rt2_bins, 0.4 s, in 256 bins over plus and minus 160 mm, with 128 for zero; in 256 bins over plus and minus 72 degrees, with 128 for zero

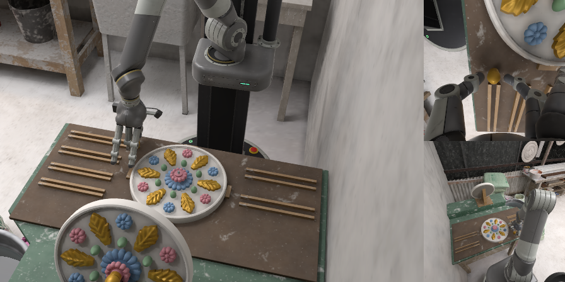R 392 -260 818, 0 0 -100, 100 -5 0, 41, tips 0 -33 176, 30 124 157, 0 31 178, -30 124 157. Camera 1484 138 1959, -70 -8 -70, -16 99 4

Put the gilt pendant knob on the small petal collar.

0 128 128 124 128 128 128 195 128 131 128 128 128 128 128 125 128 128 128 128
